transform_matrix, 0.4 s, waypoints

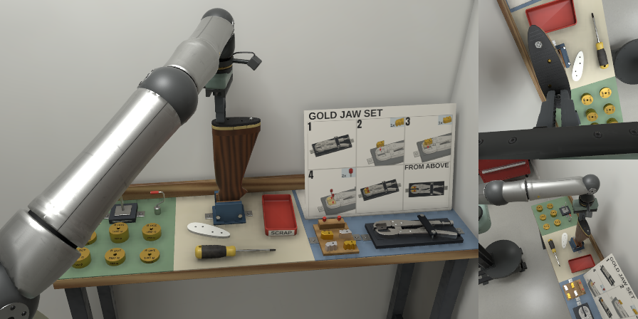R 636 -340 310, 0 0 -100, -97 24 0, 7. Camera -435 -286 821, 86 -8 -51, -10 -100 -1
matrix: -0.242 -0.970 0.001 0.636 -0.970 0.242 -0.004 -0.340 0.003 -0.002 -1.000 0.310; gripper: 0.007

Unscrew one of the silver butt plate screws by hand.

matrix: 0.627 -0.779 0.004 0.636 -0.779 -0.627 -0.002 -0.341 0.004 -0.001 -1.000 0.310; gripper: 0.022
